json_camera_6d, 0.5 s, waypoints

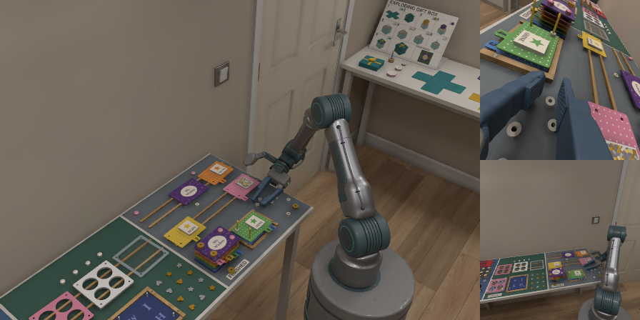R 60 150 1965, -61 74 -28, -78 -50 39, 23. Base. Camera 2148, 4 -79 -61
{"arm": {"position": [0.060, 0.150, 1.965], "rotation": [-0.146, -0.452, -0.880, -0.776, -0.500, 0.386], "gripper": 0.023}, "base": [0.000, 0.000, 0.000]}

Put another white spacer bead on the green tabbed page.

{"arm": {"position": [0.057, 0.161, 1.974], "rotation": [-0.147, -0.455, -0.878, -0.775, -0.498, 0.388], "gripper": 0.018}, "base": [0.000, 0.000, 0.000]}
